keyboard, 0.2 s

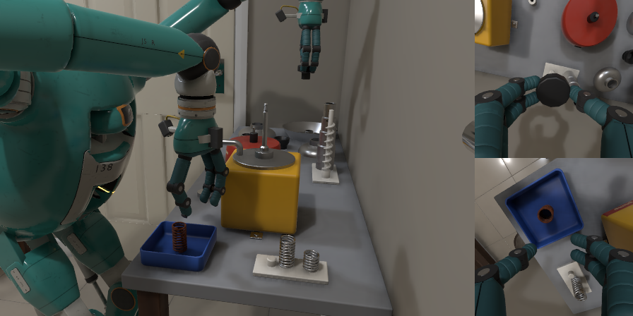R -62 264 578, 0 100 -1, 56 1 83, 43, tips 0 -31 145, 12 29 147, -12 29 147. L 174 64 963, 0 100 0, -1 0 100, 34, tips 0 26 145, 12 -25 146, -12 -25 146. Camera 368, 0 31 95, 100 -1 0

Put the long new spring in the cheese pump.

R> d39 s10 q7 L> x15
